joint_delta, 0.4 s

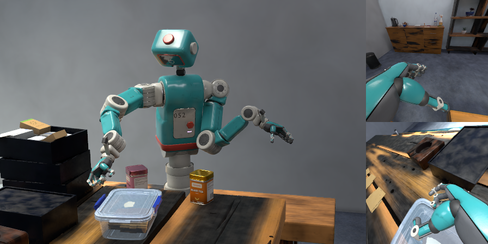R joints 98 47 -123 49 -121 31 -9, 528 -388 169, 90 10 -41, -13 -87 -48, 31, tips 10 3 72, 10 59 73, 4 29 49, -6 26 44, -14 26 39. L joints 29 -21 36 135 -25 -76 50, 356 294 197, 77 -3 -63, -2 -100 1, 63, tips 10 8 81, 14 -69 82, 3 -70 83, -8 -70 80, -19 -69 68. Torso joints 278. Camera 2145 -579 706, -94 26 -22, 27 96 -2

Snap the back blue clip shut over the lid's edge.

R527466612457564831115501t500501501i500500500m500500500r499500500l501500500 L501500499501499498499500
